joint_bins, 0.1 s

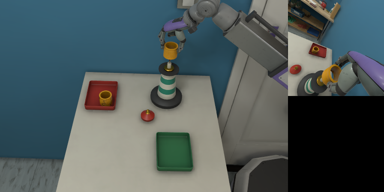R joints 27 121 198 -6 -85 9, 664 -320 276, 0 0 -100, 79 -61 0, 46, tips 16 15 122, 24 75 123, 7 76 123, -8 29 64, -17 31 56. Torso joints 427. Camera 950 588 970, -14 -69 -71, -98 18 2

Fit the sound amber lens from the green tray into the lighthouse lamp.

128 126 125 128 130 128 85 128 127 128 128 128 128 128 128 128 128 128 128 128 128 128 128
